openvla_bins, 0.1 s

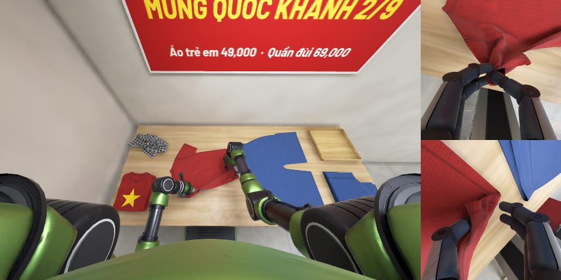R 161 229 972, 29 85 43, 71 11 -70, 29, tips 0 -24 145, 12 22 147, -12 22 147. L -134 306 802, 0 54 84, 98 -15 10, 0, tips 0 5 141, 12 -7 144, -12 -6 144. Base. Head 0 57. Camera 1788, 0 -54 -84

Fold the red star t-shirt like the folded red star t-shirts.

128 128 128 128 128 128 41 128 129 128 128 128 128 128 128 128 128 128 128 128 128 128 0 128 128 128 128 128 128 128 128 128 128 128 128 128 128
